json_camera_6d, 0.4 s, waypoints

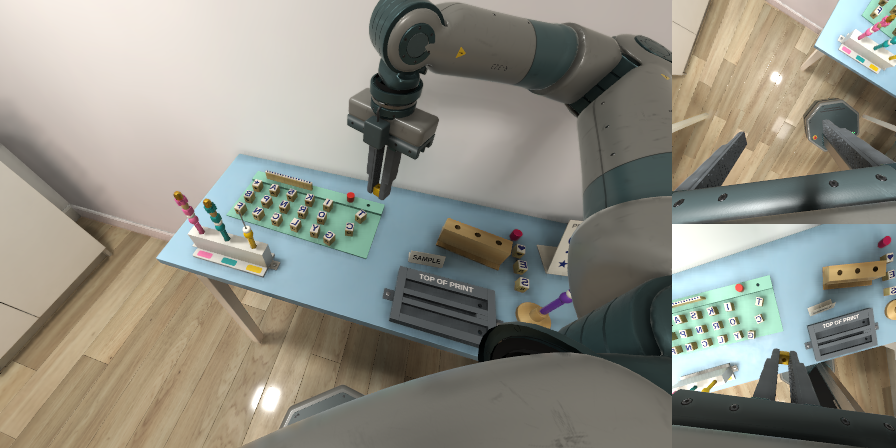R 82 -67 533, 0 61 80, 74 53 -41, 16. L -556 66 277, 0 60 80, 94 -27 21, 128. Base. Camera 651, 0 -60 -80
{"right": {"position": [0.082, -0.067, 0.533], "rotation": [0.669, -0.593, 0.448, 0.743, 0.530, -0.408], "gripper": 0.016}, "left": {"position": [-0.556, 0.066, 0.277], "rotation": [-0.347, -0.747, 0.566, 0.938, -0.275, 0.212], "gripper": 0.128}, "base": [0.000, 0.000, 0.000]}

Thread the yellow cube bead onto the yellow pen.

{"right": {"position": [-0.067, -0.067, 0.532], "rotation": [0.450, -0.715, 0.536, 0.893, 0.360, -0.270], "gripper": 0.010}, "left": {"position": [-0.557, 0.067, 0.277], "rotation": [-0.347, -0.748, 0.566, 0.938, -0.275, 0.210], "gripper": 0.128}, "base": [0.000, 0.000, 0.000]}
